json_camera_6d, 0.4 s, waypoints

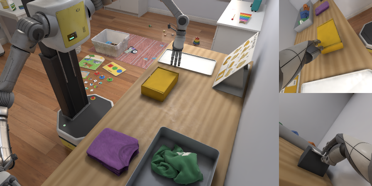R -431 399 730, 66 75 4, 46 -37 -81, 3, tips 17 39 134, 26 59 135, 7 58 136, -11 43 72. L 249 -259 1363, 4 58 82, 22 -80 56, 39, tips 30 -105 101, 29 -155 105, 5 -165 111, -19 -156 106. Base. Camera 1633, 0 -73 -68
{"right": {"position": [-0.431, 0.399, 0.730], "rotation": [0.589, -0.550, 0.592, 0.464, -0.369, -0.805], "gripper": 0.003, "thumb": [0.017, 0.039, 0.134], "index": [0.026, 0.059, 0.135], "middle": [0.007, 0.058, 0.136], "ring": [-0.011, 0.043, 0.072]}, "left": {"position": [0.249, -0.259, 1.363], "rotation": [-0.974, -0.157, 0.162, 0.222, -0.801, 0.556], "gripper": 0.039, "thumb": [0.030, -0.105, 0.101], "index": [0.029, -0.155, 0.105], "middle": [0.005, -0.165, 0.111], "ring": [-0.019, -0.156, 0.106]}, "base": [0.000, 0.000, 0.000]}

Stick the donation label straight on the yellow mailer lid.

{"right": {"position": [-0.431, 0.399, 0.731], "rotation": [0.589, -0.550, 0.592, 0.464, -0.368, -0.805], "gripper": 0.000, "thumb": [0.018, 0.055, 0.128], "index": [0.024, 0.052, 0.133], "middle": [0.006, 0.049, 0.131], "ring": [-0.011, 0.043, 0.069]}, "left": {"position": [0.249, -0.259, 1.363], "rotation": [-0.974, -0.158, 0.161, 0.222, -0.800, 0.557], "gripper": 0.039, "thumb": [0.030, -0.105, 0.102], "index": [0.029, -0.155, 0.105], "middle": [0.005, -0.165, 0.111], "ring": [-0.019, -0.157, 0.105]}, "base": [0.000, 0.000, 0.000]}
